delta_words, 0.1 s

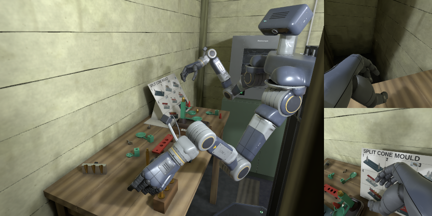R 167 267 1287, -21 71 -67, -96 0 29, 44, tips 15 17 124, 21 76 126, 4 77 126, -12 77 122, -27 79 109. L -82 415 500, -63 70 33, 45 -1 89, 27, tips 15 -18 124, 15 -76 125, 6 -43 74, -10 -40 66, -22 -39 60. Base. Camera 547, 0 34 94, 100 1 0

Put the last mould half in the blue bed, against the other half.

R right 1 away 2 tipaway 0 open 1t500500500i500500500m500501500r500500500l500500500 L right 1 up 2 away 1 tipaway 0t500500500i500500500m500500500r500500500l500499500 B538524519
